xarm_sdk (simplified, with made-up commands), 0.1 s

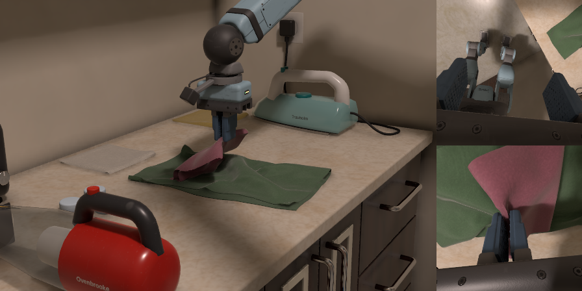R 586 -492 91, 0 0 -100, 76 -65 0, 7. L 584 -84 488, 0 0 -100, 0 -100 0, 94. Camera 830 697 440, -18 -94 -29, -98 20 -2
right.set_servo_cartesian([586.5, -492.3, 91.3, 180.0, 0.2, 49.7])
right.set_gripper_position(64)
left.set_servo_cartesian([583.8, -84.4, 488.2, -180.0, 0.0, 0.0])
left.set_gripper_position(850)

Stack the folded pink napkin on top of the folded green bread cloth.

right.set_servo_cartesian([568.8, -477.4, 72.6, 180.0, 0.2, 49.7])
right.set_gripper_position(33)
left.set_servo_cartesian([583.7, -84.0, 488.3, -180.0, 0.0, 0.0])
